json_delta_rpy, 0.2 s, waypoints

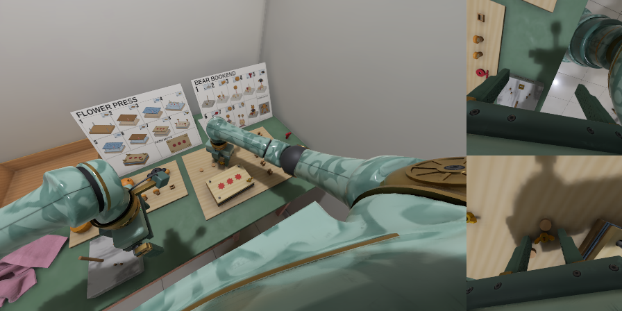R 509 -181 850, -1 -1 -100, -79 -61 1, 45. L 286 102 1032, 0 0 -100, -100 -10 0, 110. Base. Camera 109 -35 1441, 54 -28 -79, -46 -89 0

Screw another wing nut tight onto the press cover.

{"right": {"position": {"x": -0.2, "y": 0.5, "z": -2.6}, "rotation": {"roll": -0.2, "pitch": -0.5, "yaw": -0.3}}, "left": {"position": {"x": -0.1, "y": -0.1, "z": 0.0}}, "base": {"forward": 0.1, "left": 0.0, "turn_left": 0.0}}
